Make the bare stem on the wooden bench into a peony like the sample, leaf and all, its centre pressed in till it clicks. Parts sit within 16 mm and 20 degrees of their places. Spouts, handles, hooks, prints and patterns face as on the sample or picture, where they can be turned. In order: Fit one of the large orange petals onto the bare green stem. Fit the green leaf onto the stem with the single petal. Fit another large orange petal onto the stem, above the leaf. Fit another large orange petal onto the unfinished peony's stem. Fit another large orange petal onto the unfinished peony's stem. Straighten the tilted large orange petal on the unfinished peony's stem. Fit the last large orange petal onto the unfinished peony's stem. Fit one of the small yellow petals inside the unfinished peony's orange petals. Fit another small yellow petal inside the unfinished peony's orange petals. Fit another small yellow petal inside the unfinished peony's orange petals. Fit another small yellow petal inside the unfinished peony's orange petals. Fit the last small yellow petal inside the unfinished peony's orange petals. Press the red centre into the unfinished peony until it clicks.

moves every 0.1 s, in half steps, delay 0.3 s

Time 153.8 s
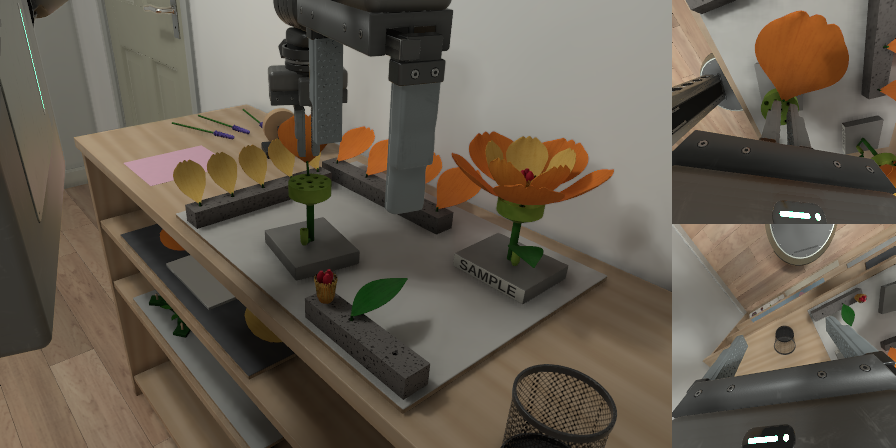C528 R503534334500600500462500593110e509456271 L488577452500600500599500516000e447479488

L501518497
L501522497
L499520498
L500516500
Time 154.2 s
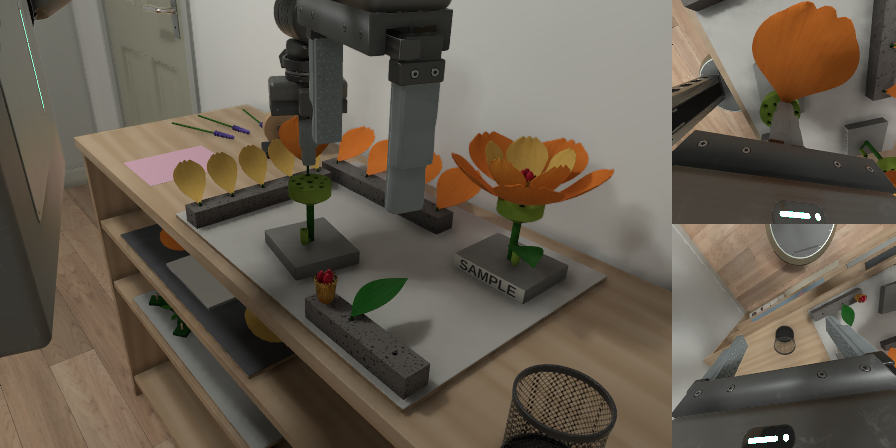C528 R502534334500600500462500593110e509456271 L488581451500600500599500516000e449482488

L498512501
L500512500
L500512500
L500510500
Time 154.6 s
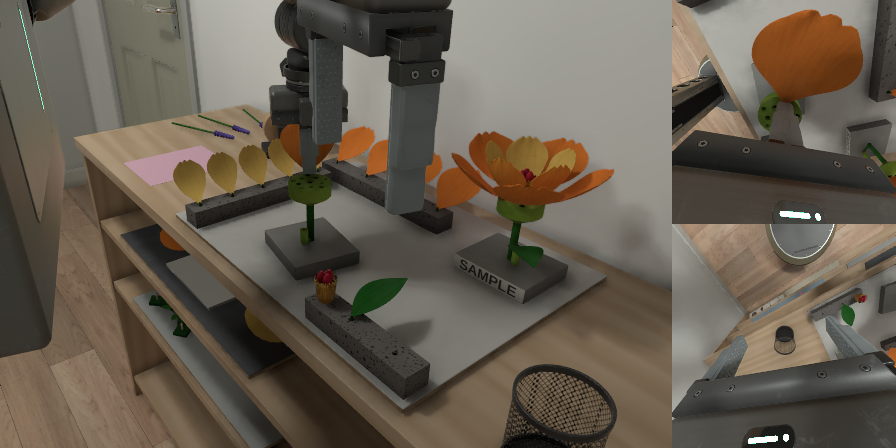C528 R502534334500600500462500593110e509456271 L488584451500600500599500516000e450483488

L498490501e495486497
L498468501e486472496
L500448500e480462496
L499446498e480466496
